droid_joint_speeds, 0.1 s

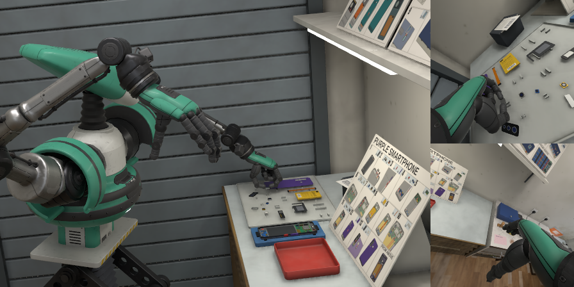R joints 20 118 20 94 -65 83 -167, 414 -413 1301, 0 0 -100, 100 0 0, 96, tips 15 -12 123, 21 106 124, 4 106 125, -13 107 122, -28 104 102. L joints 44 114 -72 110 77 -19 31, 364 562 874, 1 0 -100, -96 -28 -1, 2, tips 18 -34 106, 19 -58 108, 6 -44 67, -9 -40 59, -21 -40 54. Torso joints 256. Base. Camera 797 -1554 1650, -26 93 -27, 96 25 -9

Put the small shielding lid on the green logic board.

[0.00, 0.00, 0.00, 0.00, 0.00, 0.00, 0.00, 0.00, 0.000, 0.000, 0.000, 0.000, 0.000, 0.000, 0.000, 0.000, 0.000, 0.000, 0.000, 0.000, 0.000, 0.000, 0.000, 0.00, 0.00, 0.00, 0.00, 0.01, 0.00, -0.01, 1.00, 0.000, 0.000, 0.000, 0.000, 0.000, 0.000, 0.000, 0.000, 0.000, 0.000, 0.000, 0.000, 0.000, 0.000, 0.000, 0.000, 0.000, 0.000, 0.00]
